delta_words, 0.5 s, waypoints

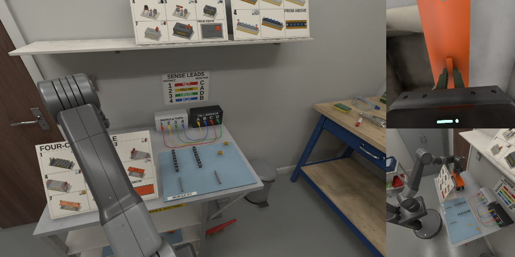R -435 560 679, 0 100 0, -21 0 98, 13. Base. Camera 711, 0 58 81, 100 0 0

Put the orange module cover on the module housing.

R left 1 down 9 close 13 B500500500
